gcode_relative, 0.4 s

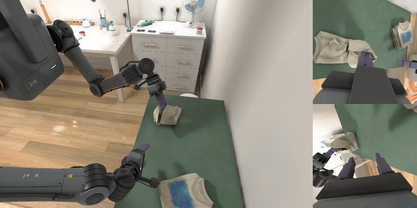R 588 -195 112, 11 82 -57, -7 -56 -82, 61. L 629 50 164, 44 -32 -84, -12 -95 30, 3. Base. Camera 708 -520 715, -14 71 -69, 98 19 -1

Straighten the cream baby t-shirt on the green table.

T1 G91 G1 X-0.7 Y-5.0 Z-0.1
T2 G91 G1 X-2.9 Y-28.9 Z-13.6 A5.3 B0.8 C-0.7 S1.0
